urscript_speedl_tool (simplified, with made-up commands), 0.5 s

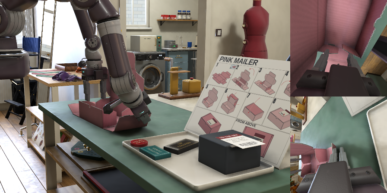R 0 301 1239, 29 65 70, 45 55 -70, 10. L -205 279 1512, 2 100 -1, -84 1 -54, 61. Base. Camera 357, 0 18 98, 100 0 0

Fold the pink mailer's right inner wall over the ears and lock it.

right: speedl(in_tool([-0.017, -0.045, 0.003, 0.20, -0.02, 0.16]), a=5)
right: rq_move(137)
left: speedl(in_tool([0.000, 0.000, 0.000, 0.00, 0.00, 0.00]), a=5)
left: rq_move(89)
set_base([0.000, 0.000, 0.000])
